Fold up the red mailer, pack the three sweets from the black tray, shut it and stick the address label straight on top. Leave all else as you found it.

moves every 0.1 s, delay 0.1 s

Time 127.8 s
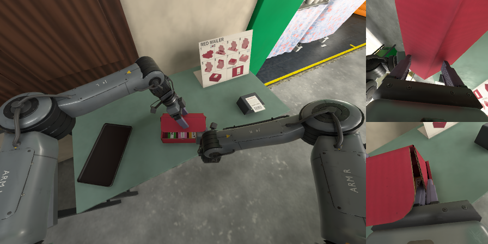C562 R526660326501557582600503496006e586572285 L503639324547586478499525597077e416567287 E500562

R500498500502500500518
hold
hold
hold
hold
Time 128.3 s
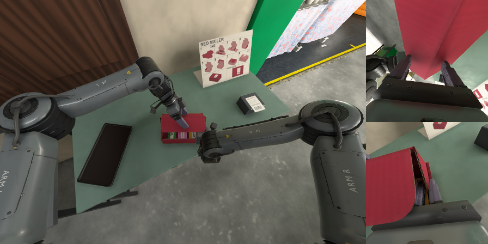C562 R526659326501556583600503496024e586573285 L503639323547586478500525597077e416567287 E500562

hold
L500502499500500500500
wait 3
R501500498499500500500
R503500485497498498500
R508501471495496497500
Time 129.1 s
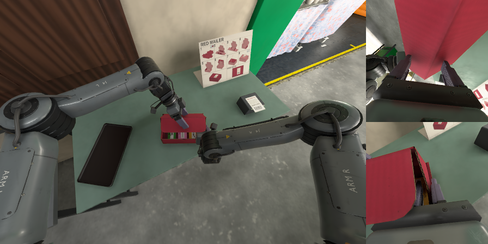C562 R527659323501557582600502498024e586574284 L503639323547585478499525597077e416568287 E500562

R520502474492495497500e530491489
R531500486490494498500e555475476
R535497496489494499500e565478464
R533495509486494501500e562487457
R528494524484494503500 L500502499501500500500
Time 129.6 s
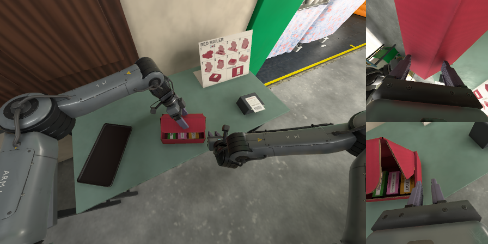C562 R542659317495572569600500508024e613567270 L503639323547585478499525597077e416568287 E500562

R517493537483496506500 L500507497507500500500
R505494545483499507500 L499512495513501500497
R499496547482501506500 L499514493515501500500
R494497546483500506540 L499514491515500501500
R482502542485499507540e466500525 L499512492513500500500
